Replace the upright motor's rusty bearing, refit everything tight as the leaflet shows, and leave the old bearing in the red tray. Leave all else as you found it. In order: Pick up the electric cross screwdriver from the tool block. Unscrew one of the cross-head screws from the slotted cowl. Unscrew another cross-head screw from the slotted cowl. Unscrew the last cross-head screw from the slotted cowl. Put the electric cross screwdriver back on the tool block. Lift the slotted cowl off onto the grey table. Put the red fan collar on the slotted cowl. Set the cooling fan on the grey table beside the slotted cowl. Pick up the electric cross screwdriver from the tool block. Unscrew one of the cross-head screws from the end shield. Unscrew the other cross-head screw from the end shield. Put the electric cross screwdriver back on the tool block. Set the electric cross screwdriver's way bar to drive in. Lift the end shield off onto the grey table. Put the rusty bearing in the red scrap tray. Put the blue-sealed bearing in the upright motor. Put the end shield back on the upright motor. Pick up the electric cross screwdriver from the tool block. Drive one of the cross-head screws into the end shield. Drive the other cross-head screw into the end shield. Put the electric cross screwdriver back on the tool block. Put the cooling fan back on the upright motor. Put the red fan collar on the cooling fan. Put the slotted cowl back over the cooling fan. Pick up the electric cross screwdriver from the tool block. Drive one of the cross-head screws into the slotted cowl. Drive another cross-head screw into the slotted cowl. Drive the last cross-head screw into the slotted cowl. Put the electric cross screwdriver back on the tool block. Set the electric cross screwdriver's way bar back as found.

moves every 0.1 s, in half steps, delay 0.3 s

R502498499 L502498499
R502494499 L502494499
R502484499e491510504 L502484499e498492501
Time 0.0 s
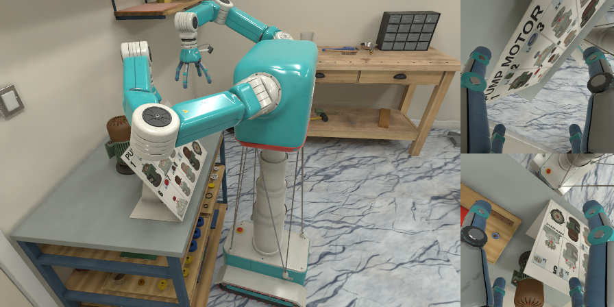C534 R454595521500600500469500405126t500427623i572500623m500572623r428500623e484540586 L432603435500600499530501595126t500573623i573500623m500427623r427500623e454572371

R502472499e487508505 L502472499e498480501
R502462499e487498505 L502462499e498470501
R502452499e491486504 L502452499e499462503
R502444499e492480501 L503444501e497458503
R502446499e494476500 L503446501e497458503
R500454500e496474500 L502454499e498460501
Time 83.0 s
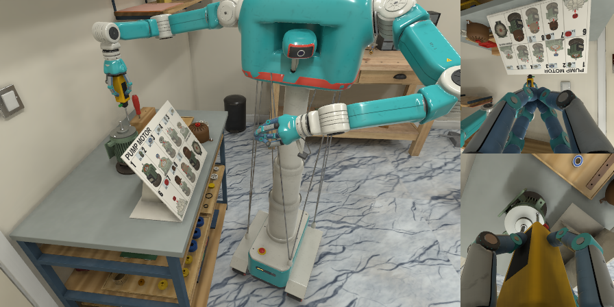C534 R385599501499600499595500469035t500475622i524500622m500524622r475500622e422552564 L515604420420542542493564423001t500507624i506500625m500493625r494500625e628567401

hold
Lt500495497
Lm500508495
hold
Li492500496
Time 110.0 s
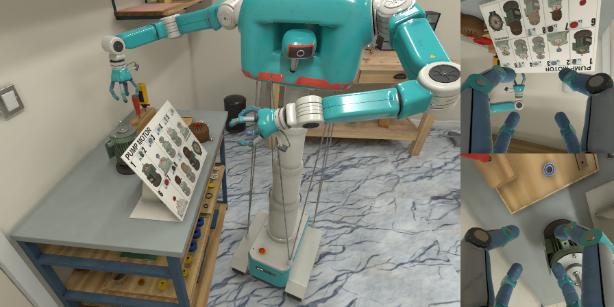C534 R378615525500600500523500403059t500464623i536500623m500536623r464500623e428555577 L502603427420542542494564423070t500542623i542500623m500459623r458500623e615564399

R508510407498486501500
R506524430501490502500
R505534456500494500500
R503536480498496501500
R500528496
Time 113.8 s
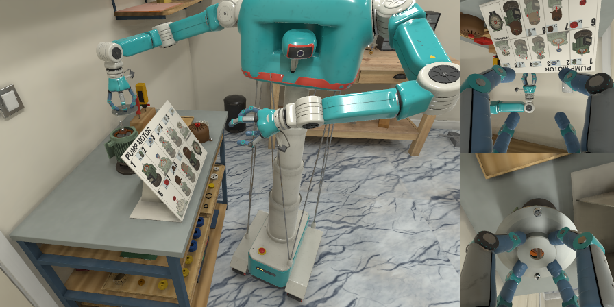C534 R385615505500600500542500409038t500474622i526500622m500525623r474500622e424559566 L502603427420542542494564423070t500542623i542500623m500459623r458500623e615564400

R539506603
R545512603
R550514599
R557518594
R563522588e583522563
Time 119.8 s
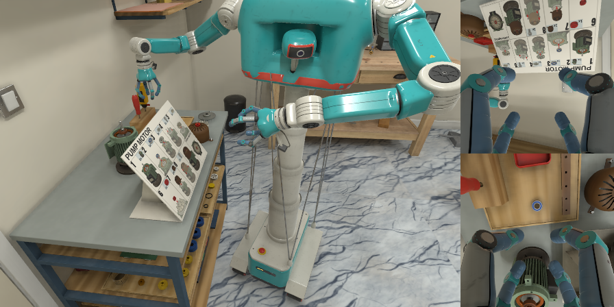C534 R398620540500600500553500415046t500470623i529500623m500530623r470500623e449575592 L502603427420542542494564423070t500542623i542500623m500459623r458500623e615564399

R472496397498496501500
R472498397498496501500
R473500399498494501500
R475504405
R482516428500496500500
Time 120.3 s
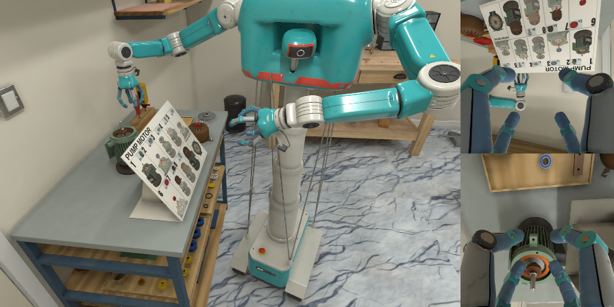C534 R387618513500600500557500418046t500470623i529500623m500530623r470500623e432572570 L502603427420542542494564423070t500542623i542500623m500458623r458500623e615564400

R488530456
R494534479
R500530494
R500516500
R501504502
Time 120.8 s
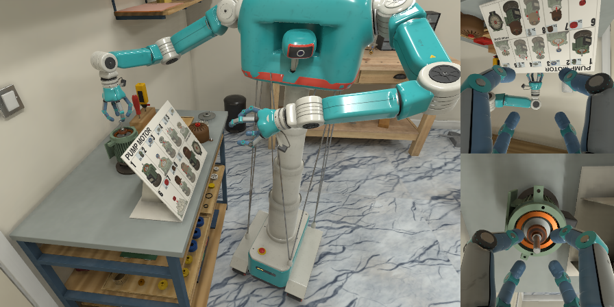C534 R381622491501600501560500420046t500470623i529500623m500530623r470500623e426574548 L502603427420542542494564423070t500542623i542500623m500458623r458500623e615564400

hold
hold
R501504502
R503516501
R503530501
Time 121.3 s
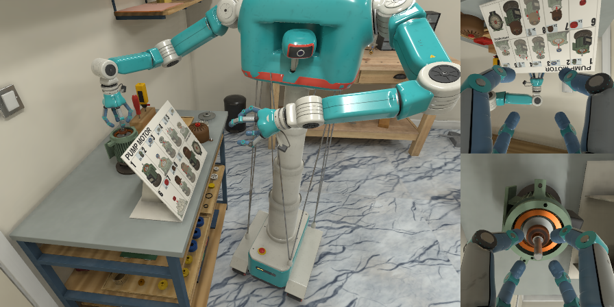C534 R381627490500600500560500420046t500470623i529500623m500530623r470500623e427575547 L502603427420542542494564423070t500542623i542500623m500459623r458500623e615564400

R502536499498500501500t500504500i497500500m500496500r505500500
R502530499t500510500i491500500m500495500
R503520501t500505500i494500500m500495500r505500500
R501508502t500505500m500495500r506500500
Rt500499500i496500500m500495500r506500500
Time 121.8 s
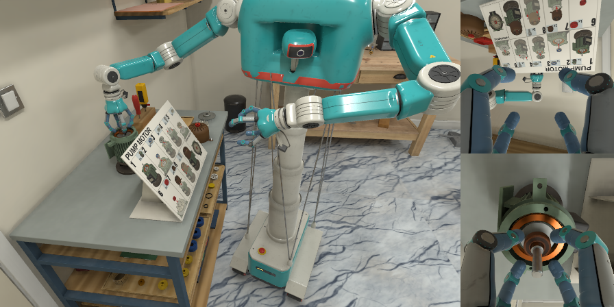C534 R381634490500600499560500420043t500472623i529500623m500529623r471500623e428577546 L502603427420542542494564423070t500542623i542500623m500459623r458500623e615564400

Rt500504499i495500499m500495498r505500498
Rt500510496i487500495m500487494r512500494
Rt500514494i482500491m500482491r518500491
Rt500514493i481500490r518500491
Rt500513494i482500491r517500492
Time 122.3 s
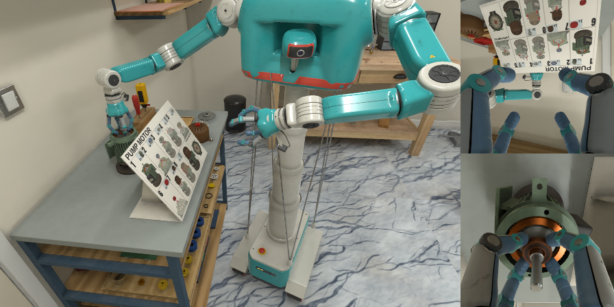C534 R381636490500600499560500420032t500477623i523500623m500522623r477500623e429579545 L502603427420542542494564423070t500542623i542500623m500459623r458500623e615564400

hold
Ri482500491m500483492
Rt500513494i481500491r518500491
Rm500482492
R502496499t500514493i480500490m500482491
Rr519500491
Rm500481491
Rt500515493i479500489m500481490r520500490
Rt500516492i477500488m500479489r522500489
R500490500t500517491i476500487m500478488r523500488
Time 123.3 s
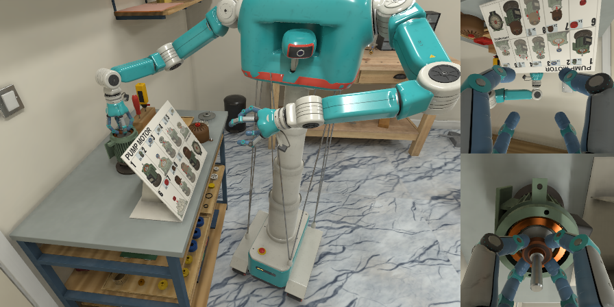C534 R381636490500600499560500420029t500479622i521500622m500521622r479500622e429579545 L502603427420542542494564423070t500542623i542500623m500459623r458500623e615564400

R502478499
R502460499
R501442502
R501430504
R503430507
R507446523
R512474549e506498545
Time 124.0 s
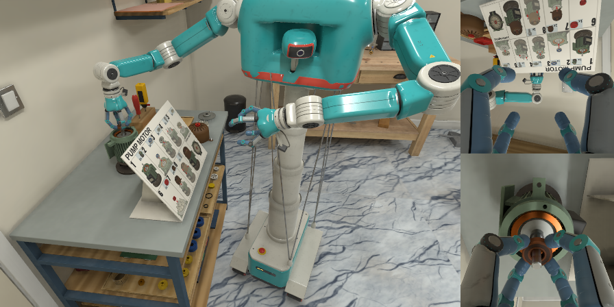C534 R381628490500600499560499420028t500479622i521500622m500521622r479500622e427576547 L502603427420542542494564423070t500542623i542500623m500458623r458500623e615564400

R518496572t500517491i475500486m500477488
R524508592
R525510600
R526510603
R525512602
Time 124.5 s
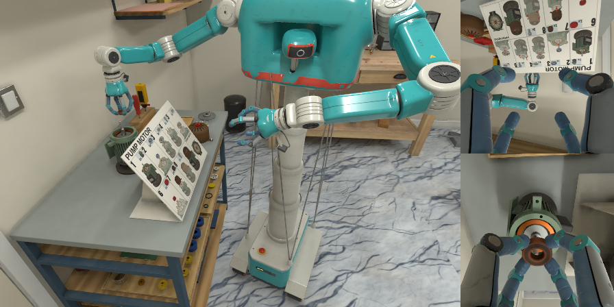C534 R383618499500600499560500420028t500479622i521500622m500521622r479500622e428573557 L502603427420542542494564423070t500542623i542500623m500459623r458500623e615564400

R526512603
R528512603
R527512601
R525514602503500501500e557496566
R525520600e560500559
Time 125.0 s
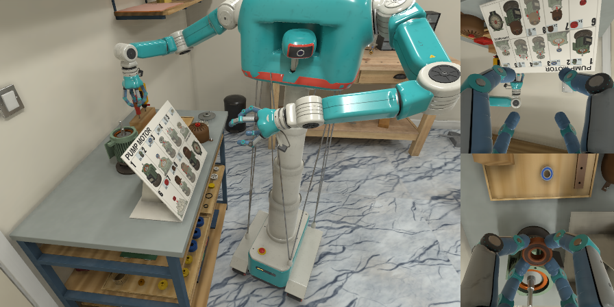C534 R390622526500600499560499420028t500479622i521500622m500521622r479500622e438571582 L502603427420542542494564423070t500542623i542500623m500458623r458500623e615564400

R524528598
R524536593
R523546590
R522554588
R519562580
